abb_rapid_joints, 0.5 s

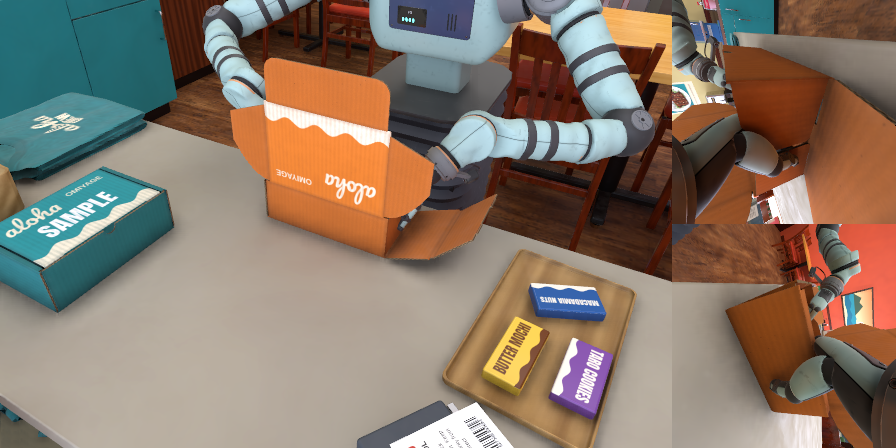R joints 50 55 -56 102 95 -42 -50, 507 -115 834, 44 13 -89, -8 99 11, 6, tips 13 33 103, 17 51 105, 4 51 105. L joints 35 48 -43 114 49 -53 -26, 505 124 833, 70 10 -71, -7 100 7, 0, tips 14 -33 104, 18 -43 106, 6 -43 105. Torso joints 233. Base. Camera 1192 372 1373, -70 -38 -60, -48 87 1
T_ROB_R: MoveAbsJ [49.8,55.3,-55.6,101.8,94.7,-41.8,-49.7], vmax, fine, tool0;
T_ROB_R: g_MoveTo 5.9;
T_ROB_R: Set_thumb [13.1,32.6,103.2];
T_ROB_R: Set_index [17.5,51.0,105.0];
T_ROB_R: Set_middle [3.6,51.0,104.8];
T_ROB_L: MoveAbsJ [34.6,47.6,-43.4,114.1,48.8,-52.8,-25.6], vmax, fine, tool0;
T_ROB_L: g_MoveTo 0.0;
T_ROB_L: Set_thumb [14.0,-33.4,103.9];
T_ROB_L: Set_index [18.0,-42.5,105.5];
T_ROB_L: Set_middle [5.6,-43.1,104.5];
Set_torso [233.1];
Set_base [0.0,0.0,0.0];

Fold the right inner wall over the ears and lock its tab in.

T_ROB_R: MoveAbsJ [51.1,54.9,-59.0,102.3,85.5,-41.0,-42.3], vmax, fine, tool0;
T_ROB_R: g_MoveTo 0.2;
T_ROB_R: Set_thumb [13.5,35.3,102.2];
T_ROB_R: Set_index [17.5,46.9,103.9];
T_ROB_R: Set_middle [3.7,49.3,104.2];
T_ROB_L: MoveAbsJ [34.9,47.4,-43.5,113.8,49.0,-53.2,-25.5], vmax, fine, tool0;
T_ROB_L: Set_thumb [21.0,-66.5,83.9];
T_ROB_L: Set_index [14.7,-16.9,90.1];
T_ROB_L: Set_middle [4.0,-35.3,99.9];
Set_torso [231.1];
Set_base [-0.1,0.0,0.0];
